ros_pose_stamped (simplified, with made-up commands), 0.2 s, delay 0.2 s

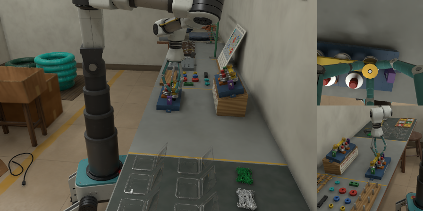R 371 -18 82, 0 0 -100, -64 -77 0, 25, tips 0 -19 199, 16 9 199, -17 10 199. Base. Camera 102 -1157 544, 15 89 -42, 99 -16 0
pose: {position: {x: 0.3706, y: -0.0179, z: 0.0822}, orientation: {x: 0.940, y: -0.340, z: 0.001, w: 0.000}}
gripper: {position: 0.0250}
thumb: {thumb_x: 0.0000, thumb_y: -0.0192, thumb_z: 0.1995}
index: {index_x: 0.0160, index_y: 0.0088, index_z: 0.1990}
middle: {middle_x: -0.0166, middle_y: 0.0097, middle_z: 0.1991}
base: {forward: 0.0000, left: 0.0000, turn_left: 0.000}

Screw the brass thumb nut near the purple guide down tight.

pose: {position: {x: 0.3704, y: -0.0178, z: 0.0820}, orientation: {x: 0.774, y: -0.634, z: 0.000, w: 0.000}}
gripper: {position: 0.0083}
thumb: {thumb_x: 0.0000, thumb_y: -0.0046, thumb_z: 0.1941}
index: {index_x: -0.0020, index_y: 0.0004, index_z: 0.1918}
middle: {middle_x: -0.0011, middle_y: 0.0004, middle_z: 0.1928}
base: {forward: 0.0000, left: -0.0001, turn_left: 0.000}
